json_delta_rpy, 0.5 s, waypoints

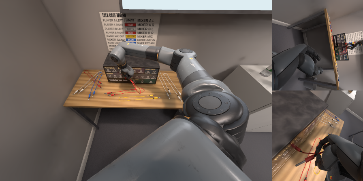R 606 -257 987, 31 24 -92, -47 -80 -36, 0, tips 14 36 108, 24 49 110, 6 45 64, -14 43 57. L 87 145 786, 21 -96 19, -87 -9 49, 24, tips 16 -27 124, 25 -67 125, 6 -67 125, -14 -67 121. Base. Head -32 52. Camera 118 -42 1489, 52 -33 -79, -54 -84 0

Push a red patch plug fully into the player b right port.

{"right": {"position": {"x": -22.0, "y": 17.3, "z": 2.6}, "rotation": {"roll": 16.0, "pitch": -2.1, "yaw": -23.7}, "thumb": {"thumb_x": 4.0, "thumb_y": 4.3, "thumb_z": -2.4}, "index": {"index_x": 0.0, "index_y": -6.0, "index_z": -5.0}, "middle": {"middle_x": 0.0, "middle_y": -1.2, "middle_z": 4.3}, "ring": {"ring_x": 0.0, "ring_y": -1.0, "ring_z": 4.3}}, "left": {"position": {"x": -2.4, "y": 0.8, "z": -0.1}, "rotation": {"roll": -0.1, "pitch": -0.2, "yaw": 0.0}, "index": {"index_x": -0.5, "index_y": 0.5, "index_z": 0.0}, "middle": {"middle_x": 0.0, "middle_y": 0.3, "middle_z": 0.3}, "ring": {"ring_x": -0.4, "ring_y": 0.1, "ring_z": 0.0}}, "base": {"forward": -0.1, "left": 0.0, "turn_left": 0.0}}
